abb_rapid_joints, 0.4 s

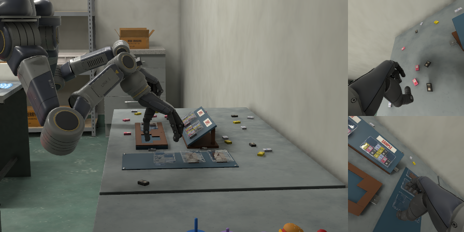R joints 48 47 -81 115 21 -91 50, 468 -140 60, 0 -1 -100, 100 -2 0, 66, tips 15 6 125, 21 87 125, 4 87 125, -13 88 122, -28 90 109. L joints 88 55 -74 102 41 -76 26, 457 456 70, 0 0 -100, -91 -41 0, 17, tips 17 -25 106, 17 -69 108, 6 -44 75, -10 -40 66, -22 -39 60. Torso joints 504. Base. Camera 373 -1601 407, 9 98 -19, 100 -9 0
T_ROB_R: MoveAbsJ [47.5,46.8,-80.6,115.2,20.9,-91.1,49.8], vmax, fine, tool0;
T_ROB_R: g_MoveTo 66.4;
T_ROB_R: Set_thumb [14.6,6.0,124.7];
T_ROB_R: Set_index [20.9,87.4,125.5];
T_ROB_R: Set_middle [3.8,87.5,125.4];
T_ROB_R: Set_ring [-12.7,88.3,121.9];
T_ROB_R: Set_little [-27.6,89.7,109.0];
T_ROB_L: MoveAbsJ [88.4,54.8,-74.3,101.9,40.6,-76.2,25.8], vmax, fine, tool0;
T_ROB_L: g_MoveTo 16.9;
T_ROB_L: Set_thumb [16.9,-24.7,106.2];
T_ROB_L: Set_index [17.1,-69.5,107.5];
T_ROB_L: Set_middle [6.0,-43.7,74.7];
T_ROB_L: Set_ring [-10.0,-40.4,65.8];
T_ROB_L: Set_little [-21.7,-39.0,60.0];
Set_torso [504.0];
Set_base [0.0,0.0,0.0];

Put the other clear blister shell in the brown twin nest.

T_ROB_R: MoveAbsJ [60.2,45.6,-82.5,115.1,24.4,-84.8,41.2], vmax, fine, tool0;
T_ROB_R: g_MoveTo 66.2;
T_ROB_R: Set_index [20.9,87.2,125.5];
T_ROB_R: Set_middle [3.8,87.0,125.4];
T_ROB_R: Set_ring [-12.7,88.5,121.9];
T_ROB_R: Set_little [-27.4,89.5,109.3];
T_ROB_L: MoveAbsJ [87.8,51.0,-77.0,98.1,34.0,-72.1,28.7], vmax, fine, tool0;
T_ROB_L: g_MoveTo 17.6;
T_ROB_L: Set_thumb [16.5,-23.9,106.7];
T_ROB_L: Set_index [17.1,-69.6,107.6];
T_ROB_L: Set_middle [6.0,-43.8,74.8];
T_ROB_L: Set_ring [-10.2,-40.6,66.4];
T_ROB_L: Set_little [-21.5,-39.0,60.1];
Set_base [-0.1,-0.2,0.0];
